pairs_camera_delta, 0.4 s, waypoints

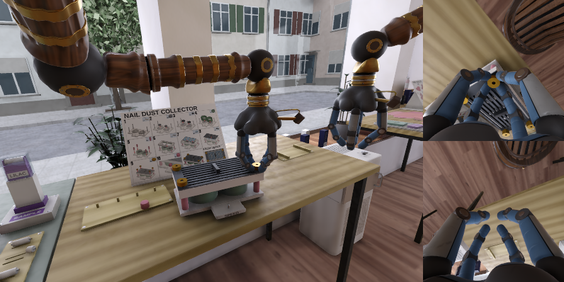R 457 5 650, 6 95 31, -76 -16 62, 30, tips 0 -25 178, 25 0 179, 0 25 178, -25 0 179. L 139 71 614, 5 95 31, 47 25 -85, 23, tips 0 22 179, 21 -1 179, 0 -21 179, -21 0 178. Base. Camera 378, -6 -95 -31

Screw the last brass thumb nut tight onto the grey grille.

R: position x=+0 y=+0 z=+0 grip=+1 thumb thumb_x=+0 thumb_y=+0 thumb_z=+0 index index_x=+0 index_y=+0 index_z=+0 middle middle_x=+0 middle_y=+0 middle_z=+0 ring ring_x=+0 ring_y=+0 ring_z=+0 | L: position x=+0 y=+0 z=+0 rotation rx=+2.3 ry=+45.5 rz=+14.6 grip=-15 thumb thumb_x=+0 thumb_y=-11 thumb_z=-6 index index_x=-17 index_y=+0 index_z=-9 middle middle_x=+0 middle_y=+16 middle_z=-9 ring ring_x=+15 ring_y=-1 ring_z=-9 | base forward=+0 left=+0 turn_left=+0.0
